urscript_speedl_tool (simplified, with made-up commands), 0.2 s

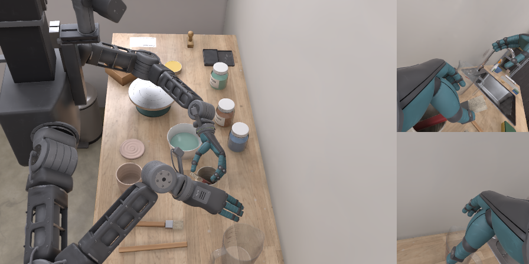R 135 965 559, 41 87 26, 84 -25 -48, 91, tips 15 -6 125, 21 100 126, 4 100 125, -13 100 122. L 95 1075 730, -41 38 -83, -89 3 45, 55, tips 15 -11 125, 21 -82 126, 4 -82 126, -12 -78 121. Base. Camera 1249, 5 77 64, 100 -7 0

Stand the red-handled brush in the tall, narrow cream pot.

right: speedl(in_tool([0.000, 0.000, 0.000, 0.00, 0.00, 0.00]), a=5)
right: rq_move(14)
right: set_thumb([0.000, 0.000, 0.000])
right: set_index([0.000, 0.000, 0.000])
right: set_middle([0.000, 0.000, 0.000])
right: set_ring([0.000, 0.000, 0.000])
left: speedl(in_tool([0.000, 0.000, 0.000, 0.00, 0.00, 0.00]), a=5)
left: rq_move(108)
left: set_thumb([-0.001, -0.006, 0.000])
left: set_index([0.000, 0.000, 0.000])
left: set_middle([0.000, 0.000, 0.000])
left: set_ring([0.000, 0.000, 0.000])
set_base([0.000, 0.000, 0.00])
